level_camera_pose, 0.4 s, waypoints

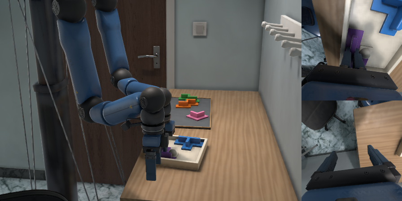R -2 548 1003, 0 100 0, 16 0 99, 94. L 34 646 1336, 0 100 0, 95 0 -30, 12. Base. Camera 682, -1 31 95, 100 2 0
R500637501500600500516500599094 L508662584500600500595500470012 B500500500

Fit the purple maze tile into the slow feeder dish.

L508662584500600500595500470027
